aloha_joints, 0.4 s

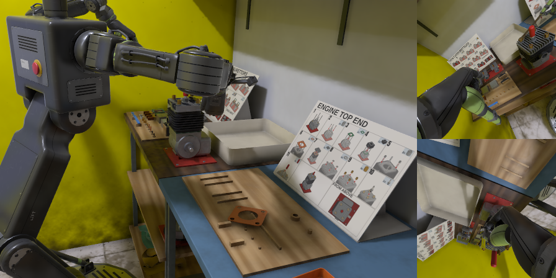R joints 75 91 -85 126 99 -40 165, 431 -268 246, 70 70 -16, -16 -7 -98, 0, tips 16 44 123, 17 53 125, 7 45 63, -10 43 55, -22 42 51. L joints 105 63 -78 133 87 -78 46, 377 167 356, 0 1 -100, -89 46 1, 72, tips 15 12 123, 15 -105 124, 6 -44 75, -10 -40 66, -21 -39 60. Torso joints 470. Base. Camera -491 -1045 559, 71 61 -35, 67 -74 4
[1.840, 1.104, -1.355, 2.327, 1.517, -1.363, 0.803, 0.75, 0.015, 0.012, 0.123, 0.015, -0.105, 0.124, 0.006, -0.044, 0.075, -0.010, -0.040, 0.066, -0.021, -0.039, 0.060, 1.315, 1.593, -1.489, 2.201, 1.720, -0.691, 2.875, 0.00, 0.016, 0.044, 0.123, 0.017, 0.053, 0.125, 0.007, 0.045, 0.063, -0.010, 0.043, 0.055, -0.022, 0.042, 0.051, 0.470, 0.000, 0.000, 0.000]

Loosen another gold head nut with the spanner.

[1.839, 1.104, -1.355, 2.326, 1.517, -1.362, 0.802, 0.75, 0.015, 0.012, 0.123, 0.015, -0.106, 0.124, 0.006, -0.043, 0.075, -0.010, -0.040, 0.066, -0.021, -0.039, 0.061, 1.318, 1.550, -1.477, 2.096, 1.891, -0.757, 2.634, 0.00, 0.021, 0.076, 0.104, 0.022, 0.027, 0.111, 0.007, 0.045, 0.062, -0.010, 0.043, 0.055, -0.022, 0.042, 0.051, 0.470, 0.000, 0.000, 0.000]
